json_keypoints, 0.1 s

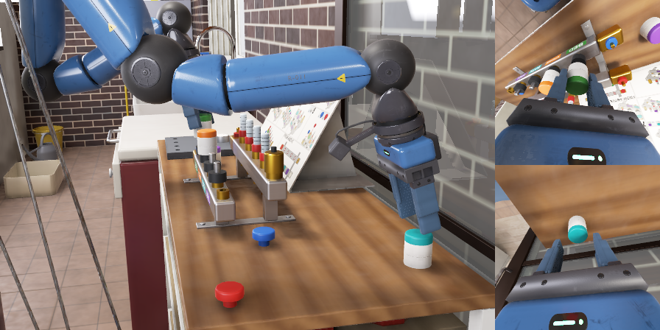R 630 -382 976, 26 0 -97, 1 100 0, 58. L 370 116 1044, 20 -17 -96, 64 77 -1, 39. Base. Camera 245 -1114 1261, 17 95 -25, 98 -19 -2
{"right": {"points": [598.7, -382.3, 1092.0, 629.6, -421.0, 976.0, 630.3, -343.3, 976.3]}, "left": {"points": [346.6, 136.4, 1159.8, 389.2, 138.1, 1043.8, 351.4, 93.2, 1044.1]}, "base": [0.0, 0.0, 0.000]}

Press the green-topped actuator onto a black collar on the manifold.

{"right": {"points": [598.5, -382.2, 1092.1, 629.5, -420.9, 976.1, 630.2, -343.3, 976.4]}, "left": {"points": [346.2, 137.1, 1151.2, 376.7, 124.3, 1035.4, 363.1, 108.1, 1035.5]}, "base": [0.1, 0.1, 0.000]}
